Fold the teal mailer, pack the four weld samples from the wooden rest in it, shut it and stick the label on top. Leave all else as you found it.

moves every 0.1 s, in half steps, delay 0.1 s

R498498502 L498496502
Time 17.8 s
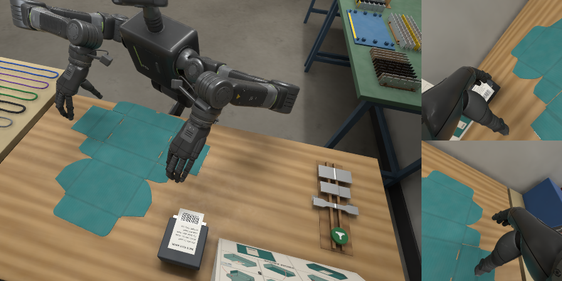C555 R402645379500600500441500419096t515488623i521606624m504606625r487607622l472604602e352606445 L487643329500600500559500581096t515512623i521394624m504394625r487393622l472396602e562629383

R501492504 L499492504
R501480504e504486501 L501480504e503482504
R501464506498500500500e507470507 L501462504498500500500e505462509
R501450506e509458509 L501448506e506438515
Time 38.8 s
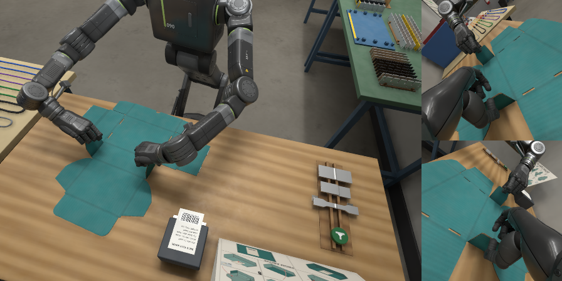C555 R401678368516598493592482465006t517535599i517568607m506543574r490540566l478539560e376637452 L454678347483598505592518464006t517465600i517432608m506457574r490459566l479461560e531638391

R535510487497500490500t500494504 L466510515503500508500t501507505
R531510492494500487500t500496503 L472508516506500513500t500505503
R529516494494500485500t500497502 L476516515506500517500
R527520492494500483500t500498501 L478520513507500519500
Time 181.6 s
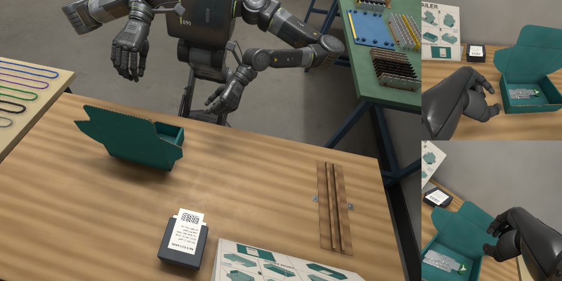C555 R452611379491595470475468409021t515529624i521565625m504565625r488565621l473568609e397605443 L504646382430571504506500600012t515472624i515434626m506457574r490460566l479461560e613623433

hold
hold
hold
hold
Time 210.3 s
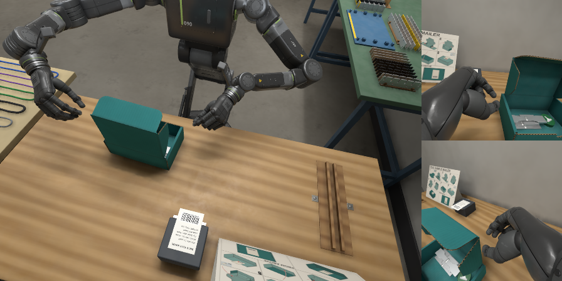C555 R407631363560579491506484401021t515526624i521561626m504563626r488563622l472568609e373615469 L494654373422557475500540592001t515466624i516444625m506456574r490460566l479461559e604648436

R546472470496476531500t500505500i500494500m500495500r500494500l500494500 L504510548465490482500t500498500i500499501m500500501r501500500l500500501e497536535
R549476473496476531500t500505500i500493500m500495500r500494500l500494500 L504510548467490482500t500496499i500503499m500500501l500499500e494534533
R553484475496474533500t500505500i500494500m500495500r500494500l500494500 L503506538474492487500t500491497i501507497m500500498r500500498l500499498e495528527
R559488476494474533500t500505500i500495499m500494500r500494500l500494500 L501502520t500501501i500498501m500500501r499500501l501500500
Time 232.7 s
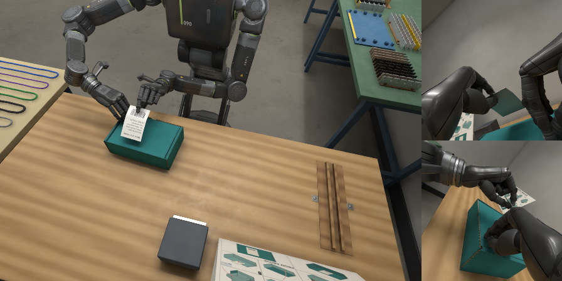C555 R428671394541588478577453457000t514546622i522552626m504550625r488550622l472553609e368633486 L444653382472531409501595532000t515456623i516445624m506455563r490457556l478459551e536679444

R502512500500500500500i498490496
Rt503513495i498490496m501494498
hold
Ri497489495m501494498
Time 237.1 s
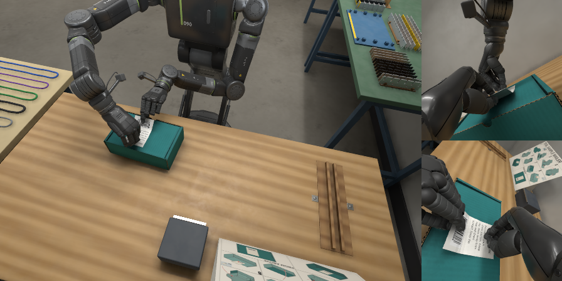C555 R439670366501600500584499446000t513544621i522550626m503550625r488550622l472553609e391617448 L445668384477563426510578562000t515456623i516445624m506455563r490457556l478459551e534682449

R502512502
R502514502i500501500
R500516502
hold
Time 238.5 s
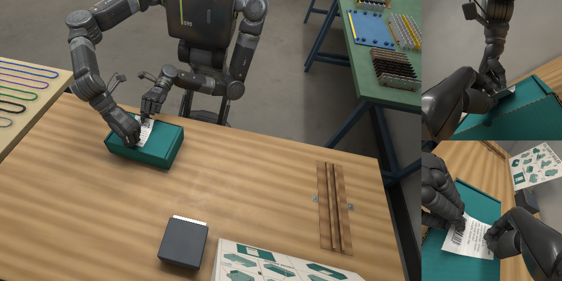C555 R440670365501600499584498446000t513542621i522549625m504549624r488550622l472553609e391618448 L445668385477563426510578562000t515457624i516444625m506455563r490457556l478459551e534682449

Lt500503500i499497500
Rt501499500 Lt500510500i499495500m500502503r500502504l500500502
Lt500512500m500501503l500501503
Lt500512500i500497501m500501507r500502507l501502506
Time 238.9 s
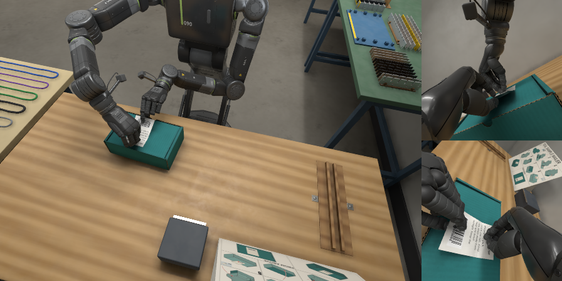C555 R439670365501600499584498446000t513542621i522549625m504549624r488550622l472553609e391618448 L445668385477563426510577562000t515461624i516441625m507455564r490457556l478459551e534682449

Ri501503501 Lt500509500
L504496512t500507500r500500503l500500503
L507498523m500500502r500500502l500500502
L509498535502502500500t499504501i499500500m500500502r500500502l500500502
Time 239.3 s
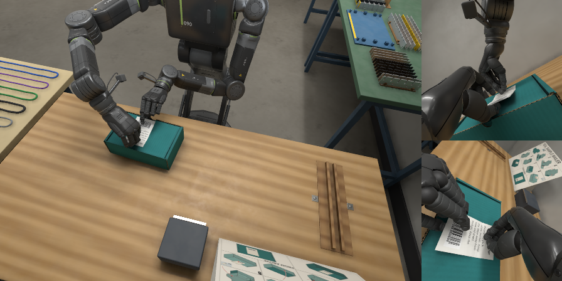C555 R440670365501600499584498446000t514542621i523548625m504549624r488550622l472553609e391618448 L446668384477563426510578562009t515471624i516438626m507456570r490459563l479460557e534682449

Rt500499500 L511498539504502497500m500500502
L511498539504500497500t499504501m500500502r500500502e508506513
L511498539504500499500t499504501m500500502
L510498531504500499500
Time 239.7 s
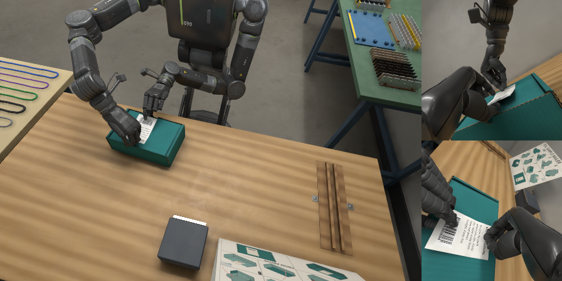C555 R440670366501600500584499447000t513541621i523548625m504549624r488550622l472553609e391618448 L447668391477564427511576564009t515471624i515438626m507457572r490459565l478460559e535683452

L510502527506500497500t499502501
Rm500501501 L507500521t499503501
L506498513504500499500
L505498505502500500500
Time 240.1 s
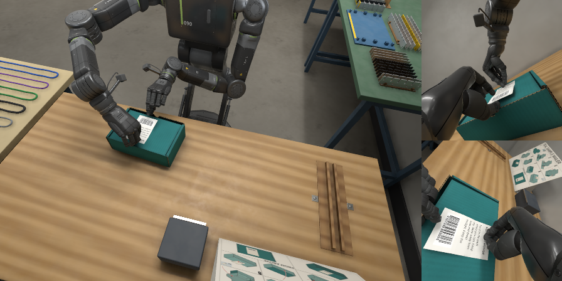C555 R440670366501600500585499447000t513541621i523548625m504549625r488550622l472553609e391618448 L449668396478566428511575565006t515468624i515438626m507457574r490459566l479460559e536685455

Lt500501501
L500500498t500498500
R498514502 L501496496502502498500t501495500i501504500
R499508504502502502500 L506478483503508492500t501491499i501506500
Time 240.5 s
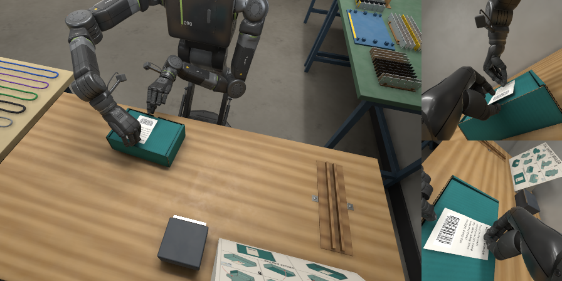C555 R440670366501600499584498447000t513541621i523548625m504549625r488550622l472553609e391618448 L449668397478567429512574566009t515471625i515438626m507457574r490459566l479460559e536685456

R499500508502504502500 L511460464506516485500t501491498i501506498
R501492510i500503501m500499500 L509468444504514487500t500497500i500503500
R504486512t500500501 L503488429t500496499i501504499e506480451
R506486513t501507499i499496499m500497499 L498504426t501491497i502510497m500500498r500500498l500500499e504480457
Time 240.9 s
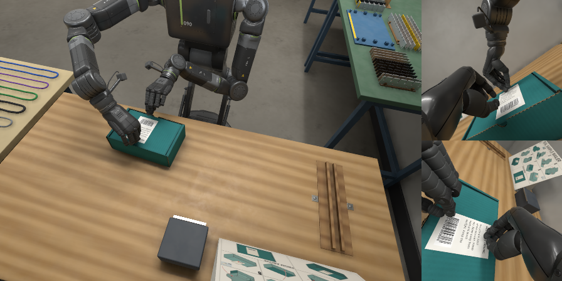C555 R439670367501600500584500445000t514541621i523551626m504550625r488550622l472553609e390618449 L450663389478571433523571567000t516464624i516444625m507457574r490459566l479460559e537683449

R504490516t502515495i499492496m501496497 L499508432t500498499i500502499m499500500r500501500l500501501
R506498515t502516494i498491496m501496497 L500520456t499502501i499496501
R506506511t501506498i499496499m500498499 L501528478m500500502r500500501
R505512507t500497501i499501501m500499500 L501526496m500500501
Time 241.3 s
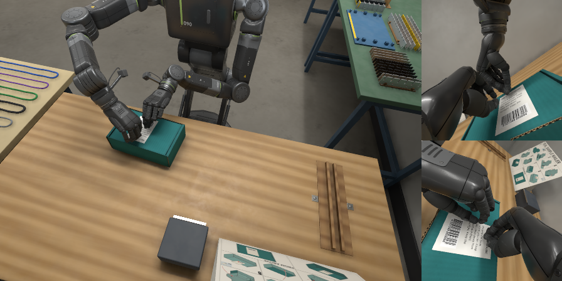C555 R440669369501600500584500445000t514546621i523550625m504550625r488550622l472553609e388617451 L450666377478571433523571567000t515462624i516445625m506456574r490460566l478461560e538679443

R503514504t500496501m500499500e500500500 L502516502
R502512502 L502512502
R500516502 L502512502
L502514500
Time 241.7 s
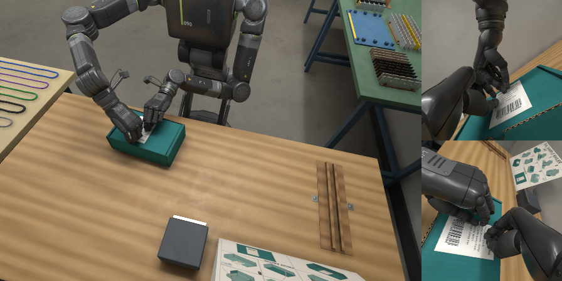C555 R441670370501600500584499445000t514542622i522550626m504549625r488550622l472553609e388617451 L450670377477570433523571567000t515460624i516444625m506456574r490460566l478461560e539680444

L502516498t500505501
L500514498t500507502
R500516500 L496512499t500509502
R506516499 L482510502t500511503
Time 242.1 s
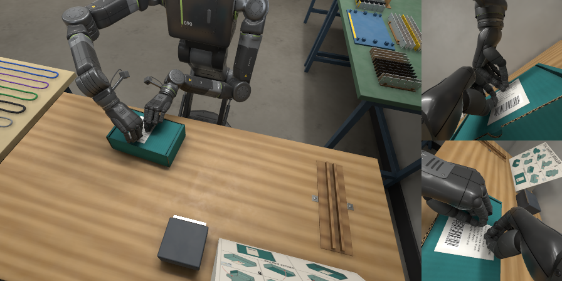C555 R441670370501600499583499445000t514542622i522550626m504549625r488550622l472553609e388617451 L450671377477570432522571566000t515456622i516443625m506456574r490460566l478461560e539681444

R514516496i499500500 L467510506t501513504
R519514493502500502500t500501500i500501500 L457508512t502515504e466492499
R523514493 L455508514t502516505e468486488
R527514492t501509497i500499499m500501500 L455508514t503518505e471482480
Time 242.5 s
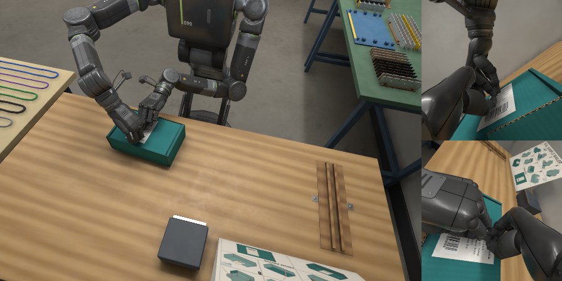C555 R443670369501600500583499445000t513540622i521547624m504547624r488550622l472553609e389617450 L443671379477570432522572566000t513456622i516443625m506456574r490460566l478461560e535680445

R526514495t502517494i500496498m500499499 L459510513t503518505e473480477
R520514495t503519494i499494498m500498499 L474510514t504519504e483484480
R514512496 L490512515t504521504e498492488
L503512524t505521504e508502501
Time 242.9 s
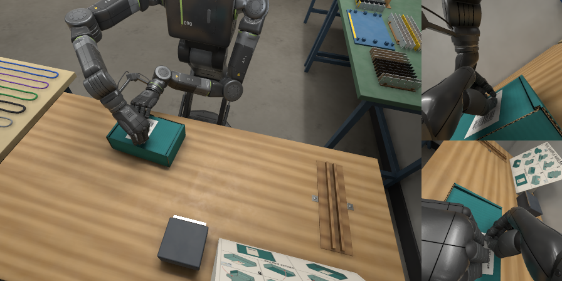C555 R447670368500600500583499445000t513543622i522546624m504548624r488550622l472553609e391617448 L437670381478570432522572566000t514457623i516443625m506456574r490460566l478461560e530676440

Rt504516494i498494497 L510512533t504523505e510510511
L513512535t503523505e510514515
R502514502t504517494i498493496 L512512531t501524505e510512515
R496514503 L514514516t499525504
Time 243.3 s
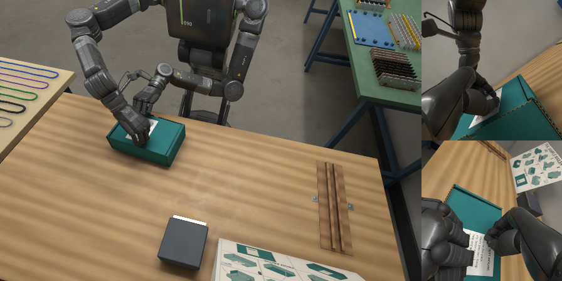C555 R447670368501600500583499445000t513544622i521548625m504548624r488550622l472553609e392617447 L438670387477569432522572566000t519458623i516443625m506456574r490460566l478461560e531677441

R486514504 L519514504t497526504
R473514510 L529514492t495526504
R459516513 L541514487t493527504
R454516516 L546516484t491527504
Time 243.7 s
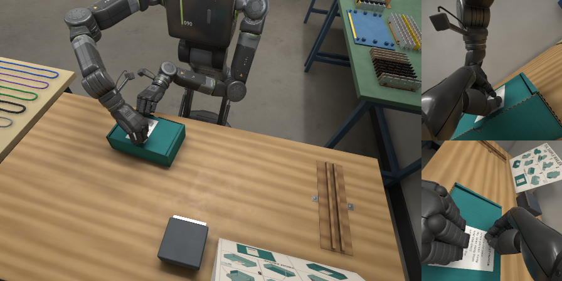C555 R444670369501600499584499445000t513546622i520551625m504551625r488550622l472553609e390617449 L442670388476569432522572566000t523460624i516443625m506456574r490460566l478461560e534678442

R453516514 L548518482t490527503
R455516514 L546518480t488526503
R459516511 L542518480t487526503e539500491
R473516508t504510495i500490496m501495498 L528518486t485526502
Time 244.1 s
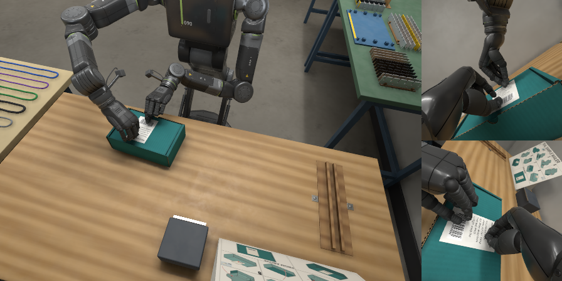C555 R436670372501600499583498445000t513546622i520551625m504551625r488550622l472553609e386618453 L450670386476569432522572566000t523462624i516443625m506456574r490460566l478461560e542679441

Rt503501499i501496499m500498500 Lt484525502
Rt502497500i501498500m500499500 Lt482524501
Ri500499500 Lt483524502
Rt501499500 Lt484524502
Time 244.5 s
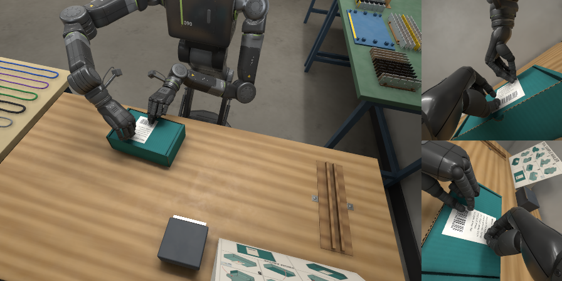C555 R434670372501600499583498445000t513543622i522550626m504550625r488550622l472553609e384618455 L452670385476569432522572566000t516462624i516443625m506456574r490460566l478461560e545679440

Lt487524502
Lt488524502
R498512500 L507518491
R496508501t502504499i500499499m500499500 L507514491t491523502
R498504500t503511496i499494497m500497499 L507510491
R498500500t503517493i499492496m501496498 L507506493t493523502
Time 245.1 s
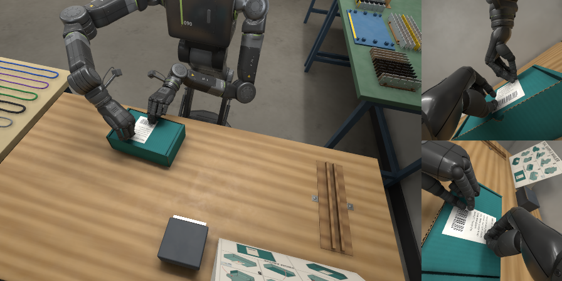C555 R434670372501600499583499445000t513542623i522549625m504550624r488550622l472553609e384618454 L452669385476570432522572566000t512462624i516443625m506456574r490460566l478461560e545679440

R500496500 L507504495
R500492500t504516494 L506502497t495520502
R502482500t504513496i498496498m500497499r500502500l500501500 L506494497t496527501i499493500
R502472500t503499499i499506500m500506500r500508500l499506500e498480500 L506484499t498533500i499487500
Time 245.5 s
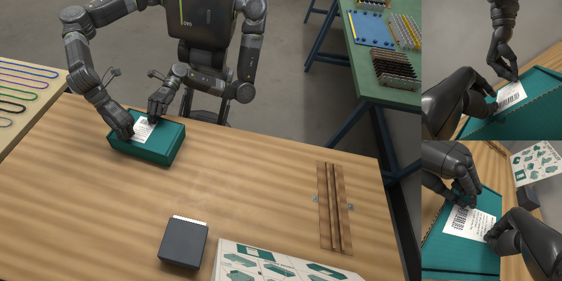C555 R433670372500600500583500445000t513545622i522546624m504550625r488550622l472553609e384618455 L452668384477570433522571566002t511467624i516443625m506456574r490460566l478461560e544679440

R500464502t502484502i500519502m500516501r500519501l499513500 L508474501502500500500t499532499
R497460506t502478502i501522501m500515501r500515500l500516500 L512468500t501526498
R487460512t501492502i500506500m500502500r500500499l501502500 L522464497504502497500t503515499i500498500
R476462519t500496501i499502500m500501500r500499499l501501500 L535460493504506497500t504509498i500494500
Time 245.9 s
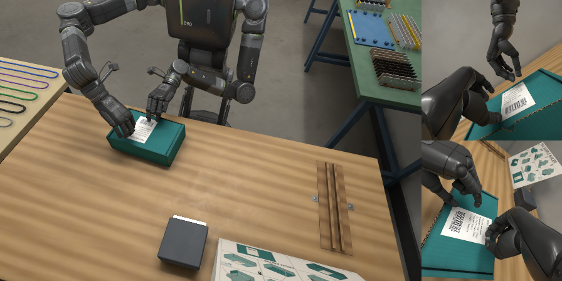C555 R433664372500600500583500445014t514533624i522562626m504563626r488566623l472565610e383614455 L454664384477571433523571567035t510493625i515431625m506456574r490460566l478461560e544677438

R465462527t501496500i499503499m500505499r500504499l500505500 L547458490506508497500t504493500i500489500e539482473
R456466532t501488500i499512500m500513500r500510500l500513500 L555462487508508497500t503494500i500484500e546480470
R450468535t500484500i500517500m500515500r500515500l499517500 L561462486508508497500t502498501i500483500e551478471
R446472537t500482500i500518500m500516500r500517500l500517499 L563462486508508497500t501508501i500483500e553478475
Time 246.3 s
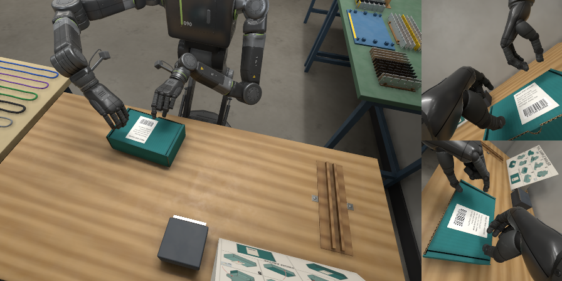C555 R426656377500600500583500445028t515525624i521568625m504569625r488568621l472571610e378611460 L462656382476574437527567569042t514496624i515421625m506456574r490460566l478461560e551674433

R446470537t500482500i500518500m500518500r500515501l500517498 L562462484508508497500t500514500i500486500e555474477
R446472537t500481500i500518500m500519500r500517500l500515496 L562462484508508497500t500514498i500486498
R446472537t500482499i500514500m500519500r500519500l500514495 L562464484508510497500t500509498i500490498
R446474537t500484498i500514498m500516499r500516499l500511494 L559466486508510497500
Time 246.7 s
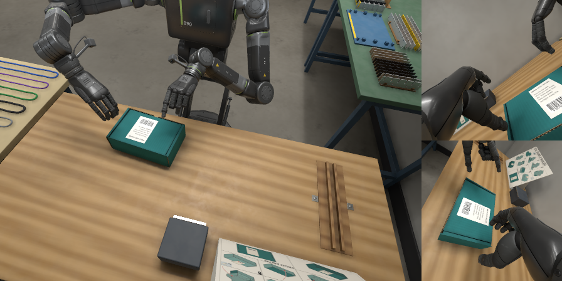C555 R414651384500600500583500445072t515504625i521591626m504590626r487588622l472594608e372609469 L474649379474578443533563571064t515508624i515400625m506456574r490460566l478461560e562669429

R454476534i500509498 L553468487508508497500
R462478529m500505500r500506500 L547472490508506497500
R472484520r500504500e490486519 L535480491
R487490510i500501500e497490506 L518490496
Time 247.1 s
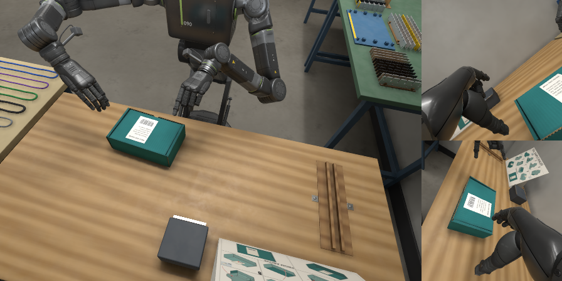C555 R404646391501600500583500445096t515488623i521605624m504606625r487604622l473601604e368608477 L485643376472581449539558572072t515512623i515394624m506456574r490460566l478461560e572663426

Rl499503498
L502498502500500500500
R502500502
hold
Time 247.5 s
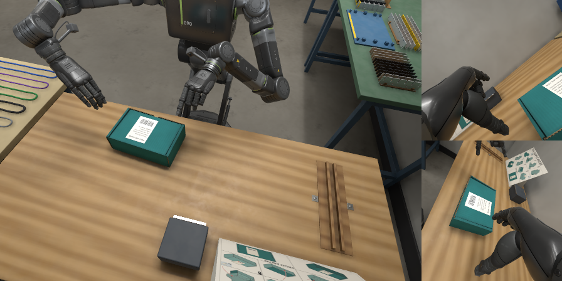C555 R402645392500600500583500445096t515488623i521606624m504607625r487607622l473601604e368607478 L487642375472582450539557572072t515512623i515394624m506456574r490460566l478461560e574662425

hold
hold
hold
hold
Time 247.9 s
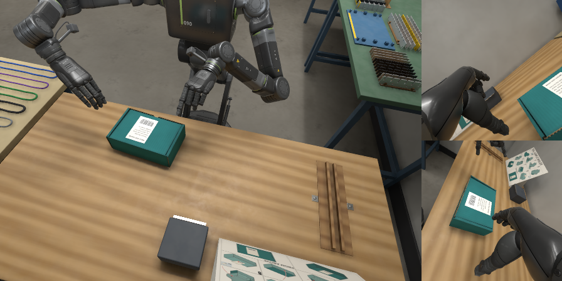C555 R402645392500600500583500445096t515488623i521606624m504607625r487607622l473601604e367607478 L487642375472582450539557572072t515512623i515394624m506456574r490460566l478461560e574662425

hold
hold
hold
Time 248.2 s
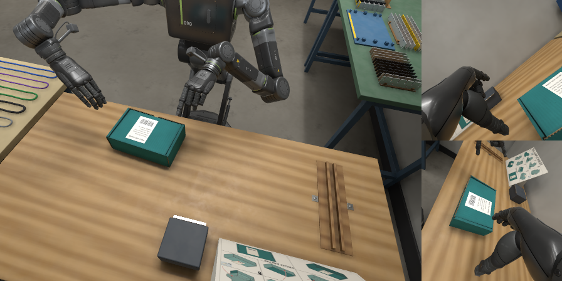C555 R402645392500600500583500445096t515488623i521606624m504607625r487607622l473601604e367607478 L487642375472582450539557572072t515512623i515394624m506456574r490460566l478461560e574662425

hold
hold
hold
hold
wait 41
done
